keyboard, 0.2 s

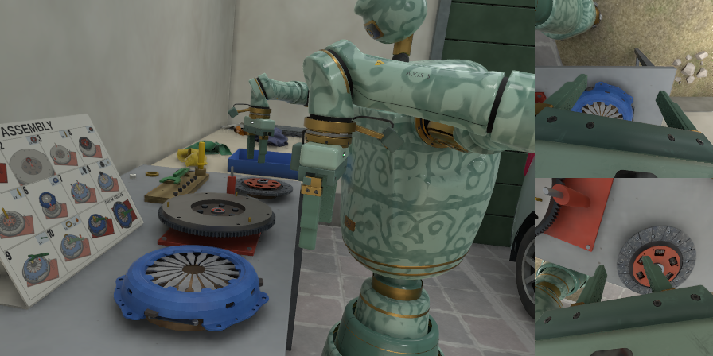R -15 239 1294, -1 100 -1, -52 0 85, 58. L 89 197 572, 0 100 0, -32 0 -95, 110. Base. Camera 386, 2 23 97, 100 -9 0

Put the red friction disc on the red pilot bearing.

R> d11 f18 w43 q2
